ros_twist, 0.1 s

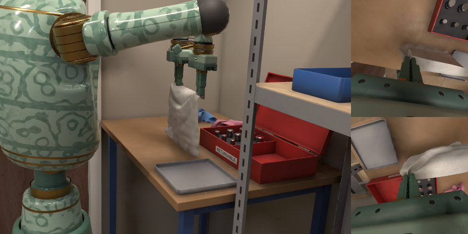R 460 -108 225, 0 -1 -100, 0 100 -1, 3. L 464 76 224, 0 1 -100, -1 -100 -1, 3. Base. Camera -109 -1181 449, 40 88 -25, 91 -40 5

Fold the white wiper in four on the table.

right_twist: {linear: {x: 0.036, y: -0.016, z: 0.109}, angular: {x: 0.00, y: 0.00, z: 0.00}}
right_gripper: {position: 0.005}
left_twist: {linear: {x: 0.029, y: -0.009, z: 0.113}, angular: {x: 0.00, y: 0.00, z: 0.00}}
left_gripper: {position: 0.005}
cmd_vel: {linear: {x: 0.000, y: 0.000}, angular: {z: 0.00}}
